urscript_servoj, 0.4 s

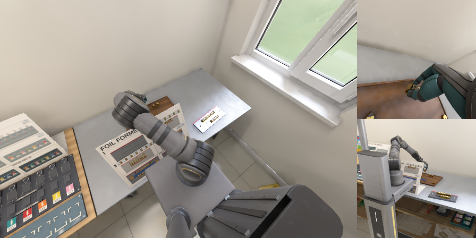R joints -32 57 -32 85 -18 28 83, 595 2 76, 1 0 -100, 62 -78 1, 5, tips 12 26 105, 13 52 105, 6 37 57. Torso joints 589. Base. Head -34 58. Camera -2 121 767, 44 -30 -84, -57 -82 0
servoj([-0.5623, 0.9926, -0.5536, 1.4844, -0.3072, 0.4934, 1.4520])
rq_move(238)
set_thumb([0.012, 0.026, 0.105])
set_index([0.013, 0.052, 0.105])
set_middle([0.006, 0.037, 0.057])
set_torso([0.589])
set_base([0.000, 0.000, 0.0000])
set_head([-0.6015, 1.0046])

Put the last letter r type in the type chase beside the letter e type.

servoj([-0.2833, 0.5631, -0.4267, 1.7047, -0.3966, 0.3512, 0.9223])
rq_move(255)
set_thumb([0.014, 0.034, 0.103])
set_index([0.014, 0.045, 0.104])
set_middle([0.006, 0.037, 0.056])
